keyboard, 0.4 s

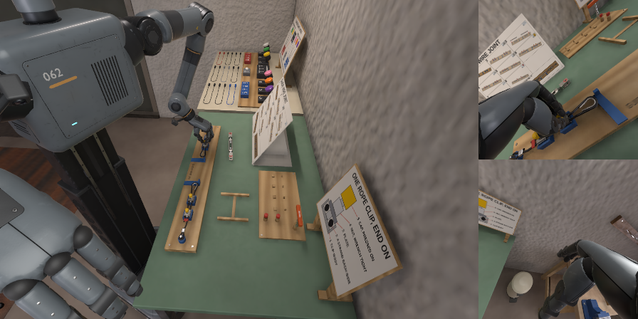R -164 262 106, 0 100 0, 88 0 -47, 96, tips 17 -13 122, 29 106 123, 6 107 125, -18 107 121. L -161 726 912, 1 100 1, -100 1 6, 3, tips 16 -37 123, 24 -53 124, 6 -59 124, -14 -43 56. Base. Camera 794, 1 68 73, 100 -2 0

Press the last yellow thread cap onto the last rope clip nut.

L> z13 thumb 0 12 1 index 1 -12 1 middle 0 -10 1 ring 0 1 2
